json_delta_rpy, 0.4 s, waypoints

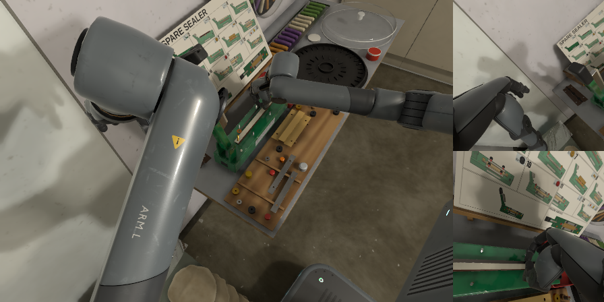R 654 -275 957, -12 9 -99, 91 -38 -15, 0, tips 17 37 107, 24 50 109, 6 45 66, -13 42 58. L 583 167 1311, 0 0 -100, -100 0 0, 96, tips 17 13 122, 29 -106 123, 6 -107 125, -18 -107 121. Base. Camera 268 260 1660, 41 -37 -83, -74 -67 -7

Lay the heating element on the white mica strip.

{"right": {"position": {"x": 0.4, "y": 7.4, "z": -0.5}, "rotation": {"roll": 0.0, "pitch": 0.5, "yaw": -0.5}, "thumb": {"thumb_x": 1.1, "thumb_y": 3.4, "thumb_z": -1.6}, "index": {"index_x": 0.1, "index_y": -3.7, "index_z": -2.3}, "middle": {"middle_x": 0.0, "middle_y": 0.1, "middle_z": 0.0}, "ring": {"ring_x": 0.1, "ring_y": 0.0, "ring_z": -0.1}}, "left": {"position": {"x": -0.1, "y": -0.1, "z": 0.2}}}
